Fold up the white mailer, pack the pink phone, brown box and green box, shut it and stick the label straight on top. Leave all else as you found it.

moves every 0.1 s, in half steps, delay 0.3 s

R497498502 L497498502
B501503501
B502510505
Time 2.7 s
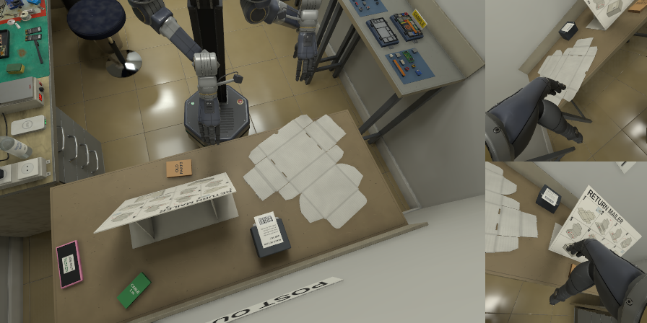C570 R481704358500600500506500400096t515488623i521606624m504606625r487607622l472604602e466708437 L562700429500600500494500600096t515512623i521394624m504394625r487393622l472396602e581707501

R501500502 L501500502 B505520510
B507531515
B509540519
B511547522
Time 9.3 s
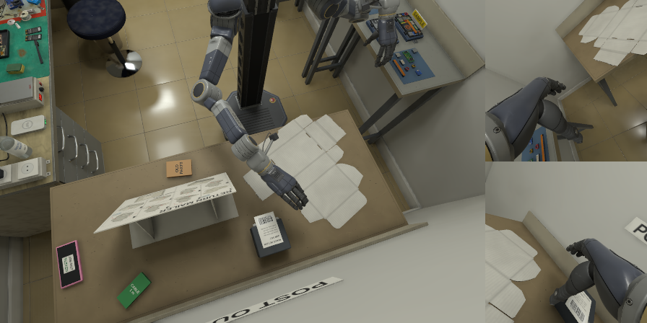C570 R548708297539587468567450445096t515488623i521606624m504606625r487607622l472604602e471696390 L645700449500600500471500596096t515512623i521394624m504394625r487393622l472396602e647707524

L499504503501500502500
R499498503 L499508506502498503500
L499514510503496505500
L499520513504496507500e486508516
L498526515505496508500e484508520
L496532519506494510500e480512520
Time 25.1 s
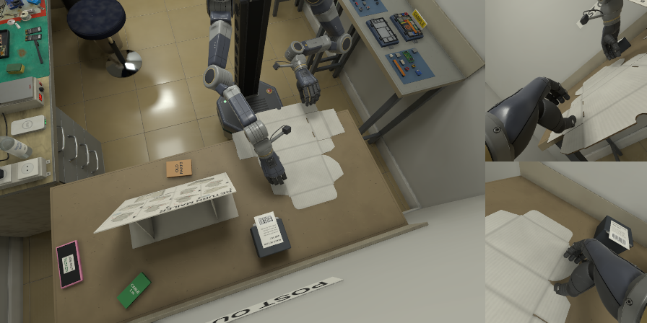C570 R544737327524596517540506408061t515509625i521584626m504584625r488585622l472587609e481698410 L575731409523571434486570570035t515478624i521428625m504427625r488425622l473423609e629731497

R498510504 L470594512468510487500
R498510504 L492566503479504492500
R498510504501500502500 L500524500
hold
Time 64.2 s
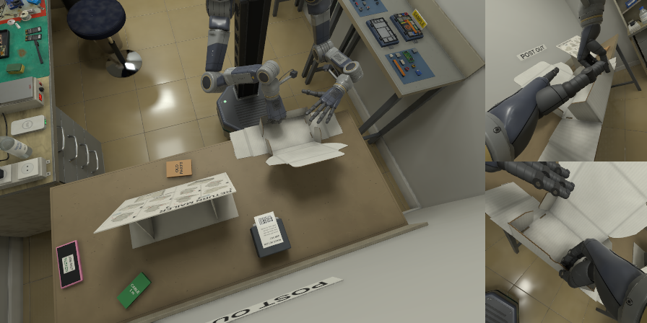C570 R545736391502598521541518411000t516538624i525551624m506550625r488547621l473550610e474726428 L586731391462583460552556564092t616457559i534354593m506346601r477352593l450376581e612740493

Rt501535482i498486493m500489494 Lt501516491
hold
Rt501533482i500483491m501490495 L498502497498502501500
Ri502482490m502491495 L492522465496504505500
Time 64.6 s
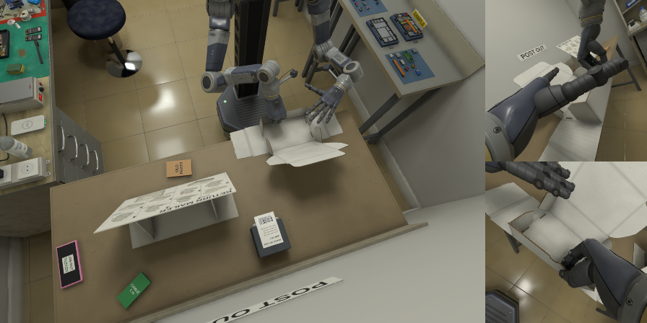C570 R545735391502598521541518411000t515539623i521552625m504550625r488547621l473550610e474726428 L586731391462583459552556564096t623483540i534354593m506346601r477352593l450376581e612740493

L483546432492504510500t500501500
Ri500483492m502491496 L487560442494502509500
Ri500484493m501490495 L493560474
Rt501534482i499486494 L498546497
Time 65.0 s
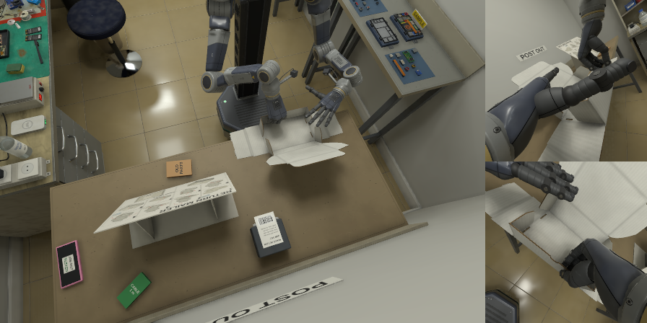C570 R545736392502598521541519411000t515539623i519552624m503550625r487547621l473550610e474726428 L585735386459581459552558562096t623488537i534354593m506346601r477352593l450376581e612740492

Ri498487494 L497528507
L495516515498500501500
Rm500489494 L494512520
Ri496488495 L493510523
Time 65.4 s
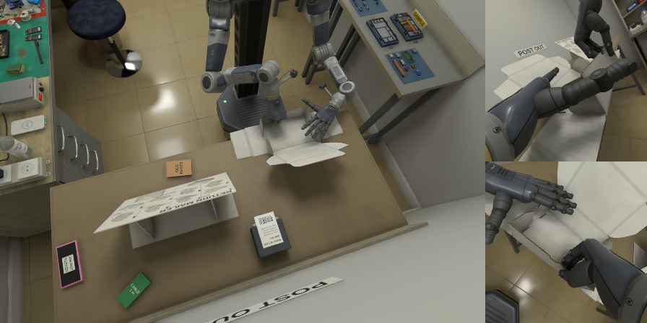C570 R545735391502598521541519411000t516539624i522552624m505550625r488547621l473550610e474726428 L583746380456579457551561561096t623489537i534354593m506346601r477352593l450376581e610740489

Rm501490495 L493512526
Ri497487494m502493497 L491512527r500500499l501501502
Ri499484492m502492496 L490510525r500501500
Ri500483491m502491495 L493514519
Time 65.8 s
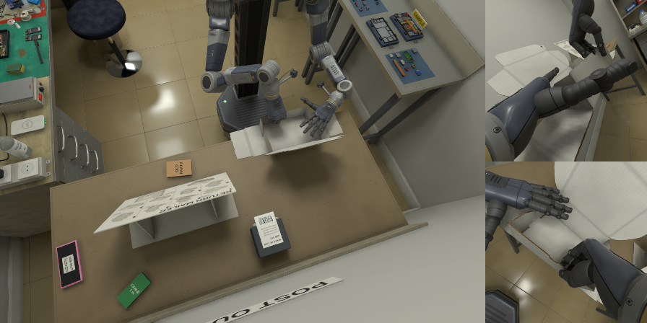C570 R545735391502598521541519411000t515539624i521552625m502550625r488547621l473550610e474726428 L582748384456578456551562560096t623489537i534354593m506346601r477352593l450375580e607742493

Ri499485492 L496520512
Ri498486493 L498518508r500499500
Ri500484492m501490494
Ll499502502
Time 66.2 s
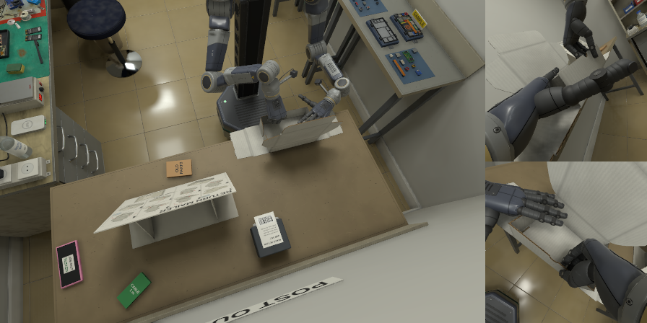C570 R545735391502598521541518411000t515539624i521552624m503550625r488547621l473550610e474726428 L581750389456578455550563559096t623489537i534354593m506346601r477353593l451374579e604744497

Ri498486493 Li501501501
hold
Ri499485493m502491496 Li501500500
Ri501483491 L494516502l498502502
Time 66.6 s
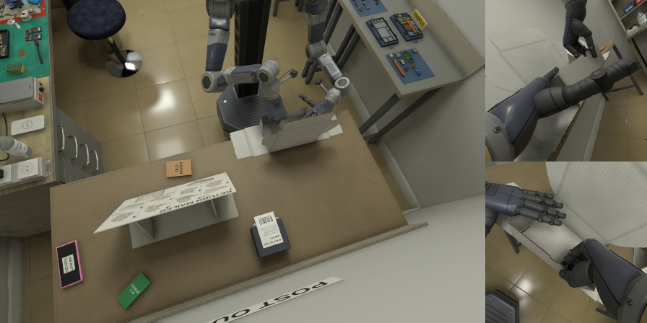C570 R545736391502598521541518411000t515539624i522552624m503550625r488547621l473550610e474726428 L581750389456578456550562560096t623489537i534353593m506346601r477352593l451374579e603744498

Rt500527487i501485493m501492496r501497499
R500502500t499511496i499494498m500497498r500499500 Li500501501
Rt499500500i498501500m499501500r500501500l500501500
R500500500t499498500i498502500m500502500r500502500l500502500
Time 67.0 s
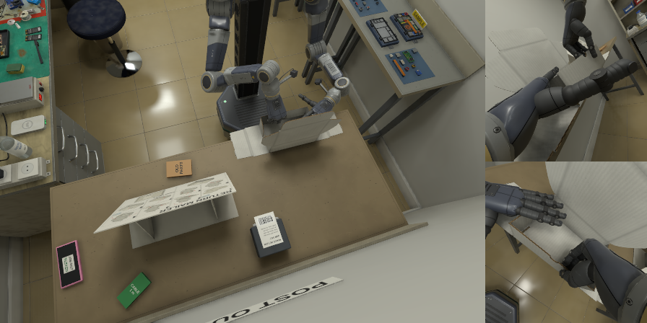C570 R545735392502598521541518411000t515539623i520552624m504550625r488547621l473550610e474726428 L581750389456578455551563559096t623489537i535353592m506346601r477352593l452375580e603744498

R500498500t500498500i499503500m500503500r500504500l500504500
R498482501t500497500i499504500m500504500r500504500l500505500e497486488
R498460501497498499500t500489500i500512501m500512500r500513500l500518500
R499446503488496496500t500482500i501520501m500517500r500524501l500524500
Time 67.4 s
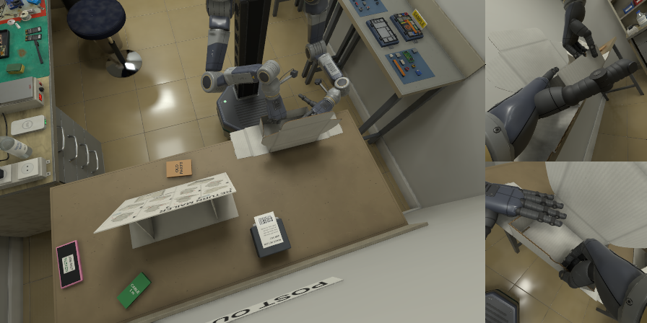C570 R545735392502598522541519411002t515536624i519554624m503552625r488549621l473551610e474726428 L581750389456578455551563559096t623489537i534354593m506346601r477352593l451375580e603744498

R499442506478494495500t500477500i502526501m501526500r500525501l499523500
R488452507471488492500t500475500i502527500m501527500r500525501l499522499
R476470508467482492500t500475500i501527500m501528500r500527500l500520496
R455490507464472492500t501484500i501516500m500521500r500518499l502516495 Li501500501
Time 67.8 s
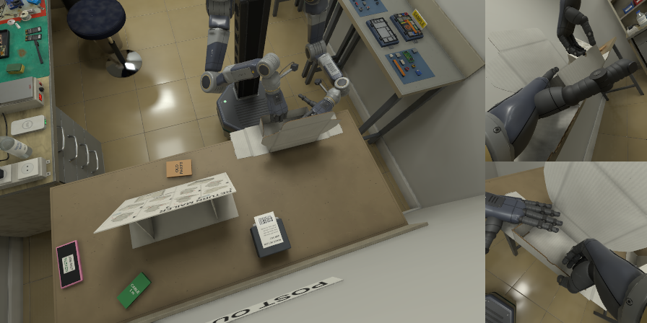C570 R545727392504599516543513411032t515522624i519571625m503567625r487569622l472573610e474723425 L581750389456578455551563559096t623489537i534354593m506346601r477352593l451375580e603744498

R438506506462462493500t500489499i500508499r500514499l502509496
R427516508461458494500r500507499l500507497e430566617
R424518507461458494500l499505498
R423520506461456494500 Li500500499
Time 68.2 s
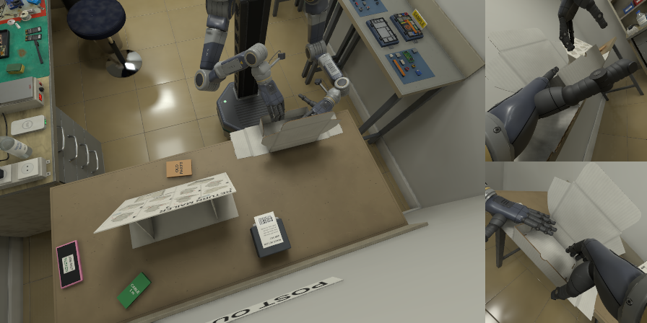C570 R538721392509599491558487420091t515494624i521601626m504601626r487598622l473596607e466727431 L581750389456578455551563559096t623489537i535353592m506346601r477352593l451375580e603744498

R422520504461456494500
R423522501461458494500
R425526500461458494500
R439534501462460496500 Ll499502502
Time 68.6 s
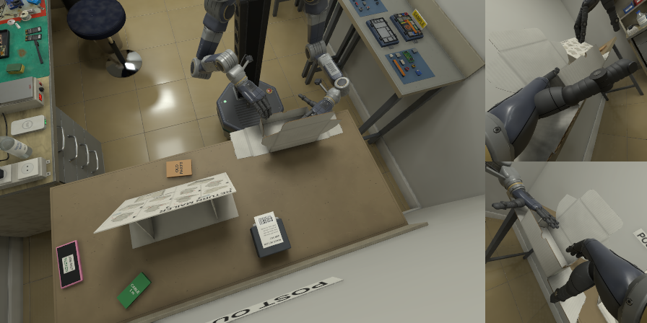C570 R522725393522592467579464450096t515490624i521603625m504603625r487604622l472602604e456741460 L581750389456578456551562560096t623489537i535355595m506346601r477352593l451375580e603745498

R455542500467464497500
R474550500472468496500
R487558499473472498500
R496564498476472499500
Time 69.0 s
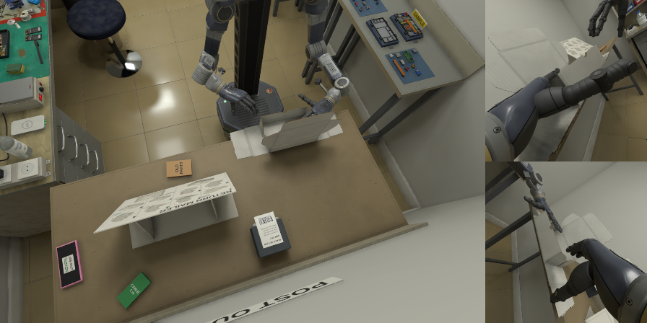C570 R508731392539578451586450488096t515490624i521603625m503603625r487604622l472602603e464747479 L581749389456578456551562560096t623489537i534356596m506346601r477352593l451375580e603744498

R498562497477474498500
R498540497485484498500
Ll498502502
hold
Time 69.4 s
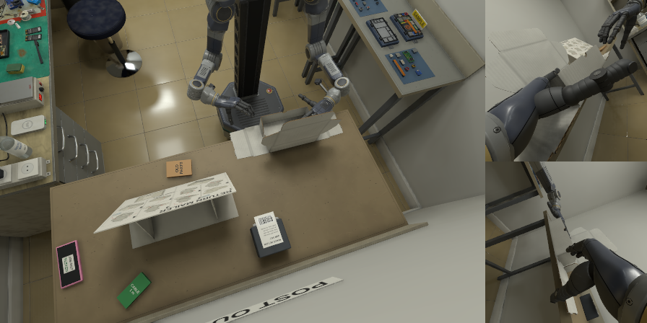C570 R506743392552566446584448517096t515490624i521603625m503603625r487604622l472602603e468747481 L581749389456578455551563559096t623489537i534356596m506346601r477352593l451375580e603745498

hold
hold
R501500502
R499502491t500510501i500494500m501493500r500492500l500497502
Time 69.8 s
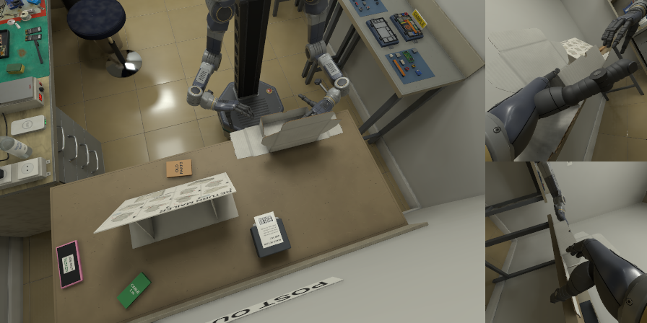C570 R506747391555563446582448523096t515490624i521603625m503603625r487604622l472602603e467747481 L581749389456578455551563559096t623489537i534356596m506346601r477352593l451375581e603745498

R496506472t500514501i500490500m501488500r500488500l500493503 L499518498e507496500
R497508457500498500500t500513500i501489500m500488500r500488500l500493503 L498518494
R502506451t500510500i501490500m500488500r500488500l500494503e447482460 L499516491l499502502
R503494453t500511500i500489500m500488500r500488500l500491503 L498516494i500497496
R501476464498502497500t500506500i500490500m500489500r500490500l501488502 L501516497
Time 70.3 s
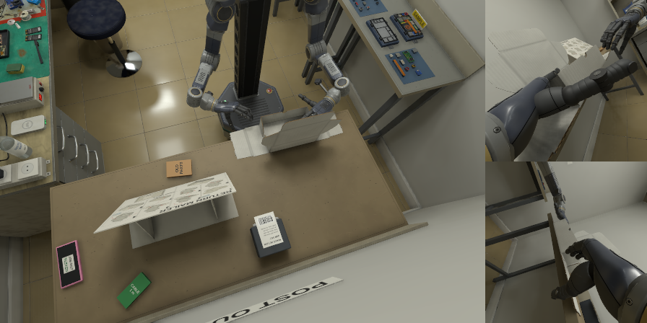C570 R506747388555564446582448523081t515499625i520596626m504596625r487596622l472599605e464746479 L581750389456578455551563559096t623489537i534356596m506346601r477352593l451375580e604744498

R498458478497504492500t500504500i500496500m500495500r500495500l501492501 L502514499506500501500
R495444489498504489500t500503500i500496500m500497500r500497500l500495500 L500514500i500499499
R498432497499504487500t500498500i500500499m500499500r500498500l500496500
R510424501500504481500t500506499i500496499m500498499r500495500l500493500 Li500501501
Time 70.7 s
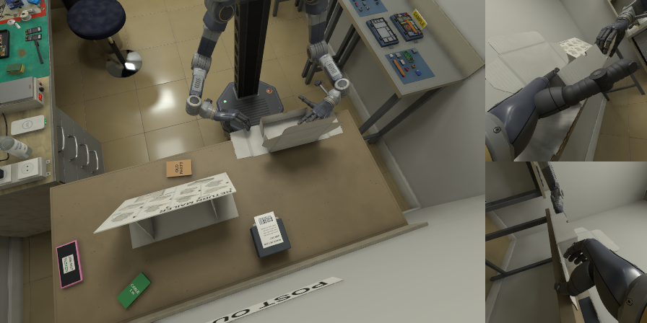C570 R506746379556563446582447524054t515512625i521582626m504580625r487581622l472586609e455743470 L581750388456578455551563559096t623489537i535354593m506346601r477352593l451374579e605744497

R524420504500502481500t501517497i500491499m500495499e497496495
R536424508500502486500t501526495i500487499m500493499e495496492
R546432513501500490500t499498501i500502501m500502501r500503500l500503500e498498489 Li500499499
R558440518t499488502i500507501l500504500e498496485
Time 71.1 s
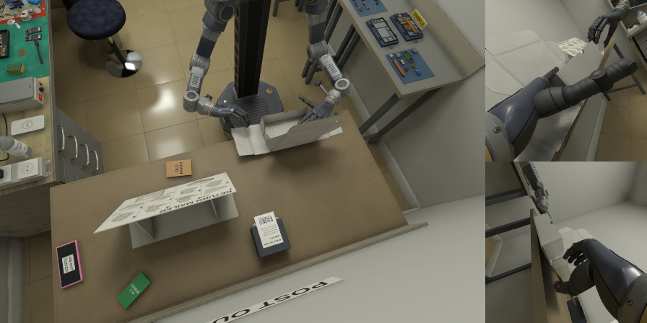C570 R506731377561556444576439521050t516513625i521579625m504578625r487577622l473579609e454742468 L581750387457577454551563558096t623489537i535354593m506346601r477352593l451374579e605744497

R568452518503498501500t500484502
R578470519502498503500t500493500 Li500501501
R582484522499498506500 Ll499502503
R581496524498498508500t500501500
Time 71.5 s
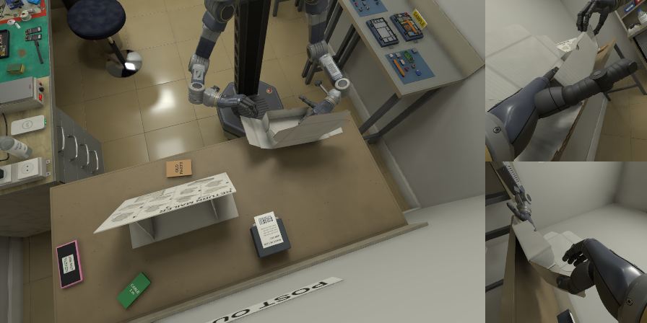C570 R518714380565552445572433521047t514515625i521576625m504577626r487578622l473580609e452740464 L582750387456577454551564558096t623489537i535353592m506346601r477352593l450374579e605744497

R572502521498500508500t500503500
R552504515497500507500t501505500e501496487
R532504510t502508500
R518506505t505512500
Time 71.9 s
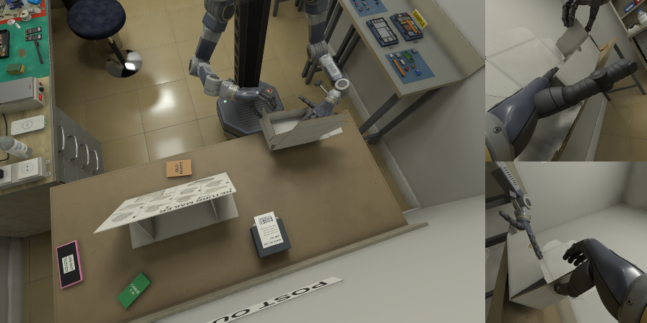C570 R533712384563556446575437521054t515509625i521577625m504578626r487578622l473580609e454740461 L582750387456577454551563559096t623489537i535354593m506346601r477352593l450374578e605744497

R496504500t506514500 Li499500500l501503505
R461500491501498494500t507516500
R426500488504498491500t507515500 Ll502503505
R397504494504498491500t505510500
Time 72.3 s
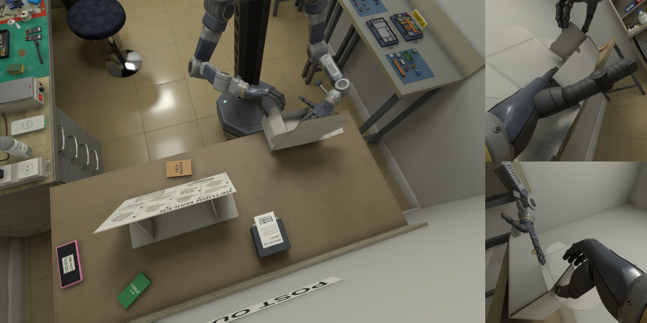C570 R539712386560557444577440521057t510505624i521578625m504578626r487578622l473580609e454739459 L581750387456578455550563559096t623489537i535354593m506346601r477352593l449374578e605744497

R388510509506498494500e488504538 Ll499503504
R393520529508496497500t501502500e492506543
R400534537510492501500t498496500e494504539 Li501500500
R405548529513488506500t497493500e483496522
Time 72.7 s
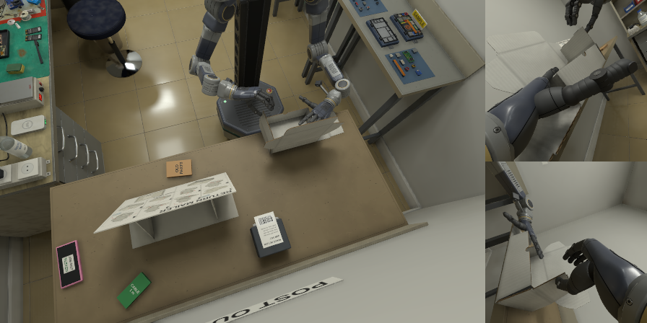C570 R526712384563555446574436521042t517521624i521578625m504578626r487578622l473580609e453741464 L582750387456578455551563559096t623489537i534354592m506346601r477352593l451373578e605744497

R409558513515486509500e469484503
R410566495516484511500e455474486
R425558490514486508500e458474479 Li500501501
R462528493508494505500
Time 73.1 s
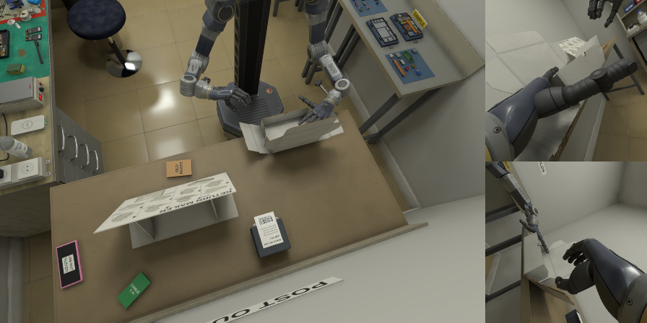C570 R504719391566559454573435521043t517520624i521578625m504578626r487578622l473580609e451741472 L581750387456578455551563559096t623489537i534353592m506346601r477352593l450373577e605744497

R492506498
hold
hold
hold
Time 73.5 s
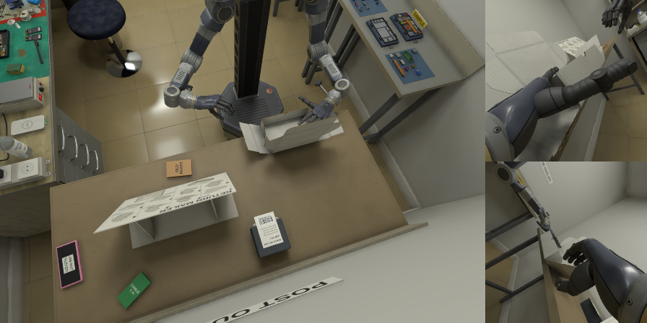C570 R489731390567566465574436521046t516516624i521578625m504578626r487578622l473580609e444737469 L581750387456578455551562559096t623489537i534354592m506345601r477352593l450373577e605744497

hold
R502500503 Li500499500
R504500502
hold
Li499501502
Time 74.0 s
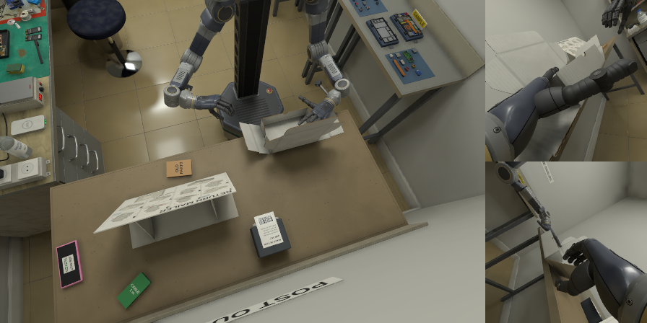C570 R489731390566566465575437521046t516516624i521578625m504578626r487578622l473580609e444737469 L581750387456578455551562559096t623489537i534354592m506345601r477352593l450373577e605744497

hold
R499500498500498500500 Li500501501
R491508468507492503500
R488516432514486508500
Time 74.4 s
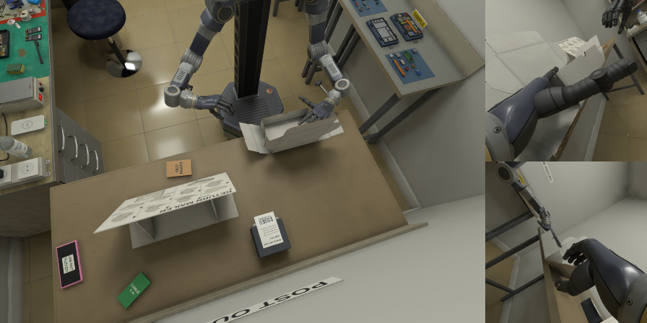C570 R490731390566566465575437521046t516516624i521578625m504578626r487578622l473580609e444737469 L581750387456578455551562559096t623489537i533353592m506345601r477352593l450373578e605744496

R500512413511488507500 Li501498497l500504505
R518504413
R538494429e504464431
R550484447 Li500499499l499503504
